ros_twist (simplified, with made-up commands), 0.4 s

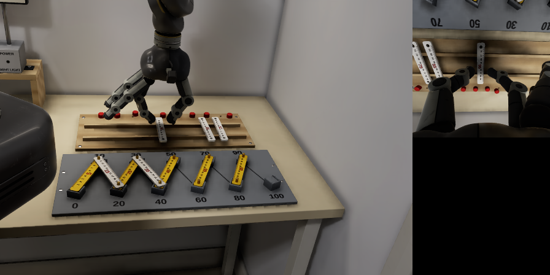R 621 57 52, -2 2 -100, -60 80 3, 26, tips 0 -26 176, 30 124 157, 0 23 178, -30 124 157. Camera -144 -406 520, 79 35 -50, 45 -89 10

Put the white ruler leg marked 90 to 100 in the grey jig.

twist: {linear: {x: 0.000, y: 0.002, z: -0.007}, angular: {x: 0.00, y: 0.00, z: 0.00}}
gripper: {position: 0.026}
thumb: {thumb_x: 0.000, thumb_y: 0.000, thumb_z: 0.000}
index: {index_x: 0.000, index_y: 0.000, index_z: 0.000}
middle: {middle_x: 0.000, middle_y: 0.000, middle_z: 0.000}
ring: {ring_x: 0.000, ring_y: 0.000, ring_z: 0.000}
